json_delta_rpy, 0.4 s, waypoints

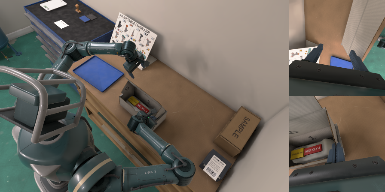R 481 -127 940, 74 0 -68, -2 -100 -2, 2. L 563 96 1105, 33 1 -94, -94 -1 -33, 80. Base. Camera 43 -411 1845, 46 38 -80, 70 -71 5

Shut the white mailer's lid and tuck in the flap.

{"right": {"position": {"x": 0.0, "y": -0.4, "z": -0.9}, "rotation": {"roll": 0.0, "pitch": 0.1, "yaw": 0.2}, "grip": 0.00}, "left": {"position": {"x": 0.4, "y": -33.3, "z": -0.8}, "rotation": {"roll": -0.2, "pitch": -0.2, "yaw": 0.1}}}
